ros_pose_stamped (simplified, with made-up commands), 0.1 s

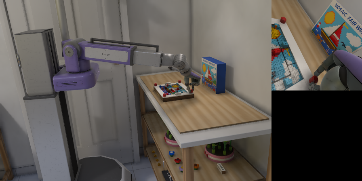R 719 -71 61, 0 0 -100, 78 62 0, 0, tips 15 35 121, 16 67 123, 7 33 75, -8 29 70, -17 31 62. Base. Camera 384 -1516 582, 0 95 -33, 100 -3 -8
pose: {position: {x: 0.7186, y: -0.0712, z: 0.0614}, orientation: {x: 0.436, y: 0.900, z: 0.001, w: 0.001}}
gripper: {position: 0.0000}
thumb: {thumb_x: 0.0151, thumb_y: 0.0352, thumb_z: 0.1214}
index: {index_x: 0.0157, index_y: 0.0672, index_z: 0.1226}
middle: {middle_x: 0.0066, middle_y: 0.0331, middle_z: 0.0755}
ring: {ring_x: -0.0078, ring_y: 0.0290, ring_z: 0.0700}
little: {little_x: -0.0168, little_y: 0.0307, little_z: 0.0615}
base: {forward: 0.0000, left: 0.0000, turn_left: 0.000}

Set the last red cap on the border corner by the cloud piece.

gripper: {position: 0.0032}
thumb: {thumb_x: 0.0151, thumb_y: 0.0320, thumb_z: 0.1214}
index: {index_x: 0.0156, index_y: 0.0703, index_z: 0.1226}
middle: {middle_x: 0.0065, middle_y: 0.0327, middle_z: 0.0760}
ring: {ring_x: -0.0081, ring_y: 0.0290, ring_z: 0.0694}
little: {little_x: -0.0163, little_y: 0.0309, little_z: 0.0622}
base: {forward: 0.0000, left: 0.0002, turn_left: 0.000}
